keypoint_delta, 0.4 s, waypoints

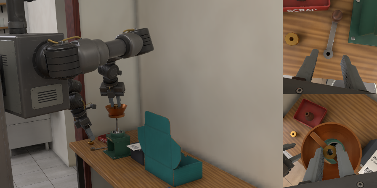R -141 411 1774, 8 89 45, 98 0 -19, 23. L -281 590 1832, 33 93 14, 40 0 -92, 42. Base. Camera 664, -1 20 98, 100 4 0

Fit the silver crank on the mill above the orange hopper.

R500533499524500496478500505 L501500500 B500500500
